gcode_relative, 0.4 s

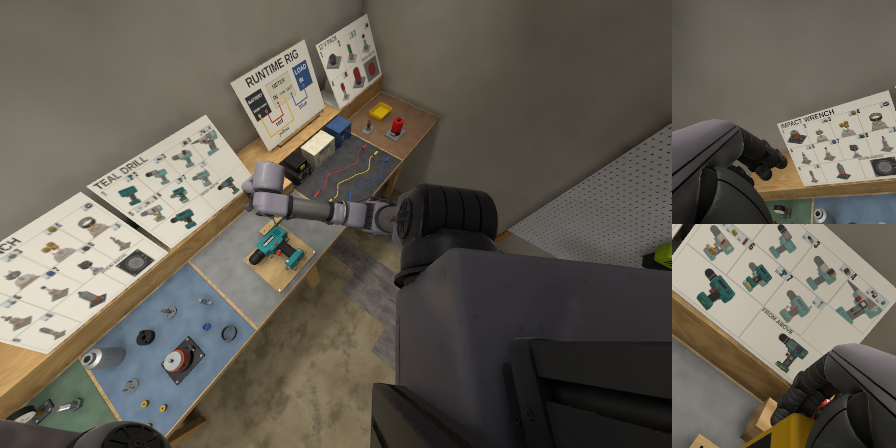R 471 -446 1082, -2 -1 -100, 85 -52 -1, 34, tips 2 19 122, 22 66 124, 5 72 125, -13 76 122, -32 66 109. L 621 -50 1498, 0 0 -100, -100 0 0, 96, tips 15 12 123, 26 -105 124, 5 -106 125, -16 -106 122, -40 -102 103. Base. Head -83 62. Camera 168 -63 1723, 6 -46 -89, -99 -12 0

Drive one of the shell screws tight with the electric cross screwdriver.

T1 G91 G1 X-1.0 Y0.2 Z1.5 A0.0 B-0.1 C2.8 S19.4
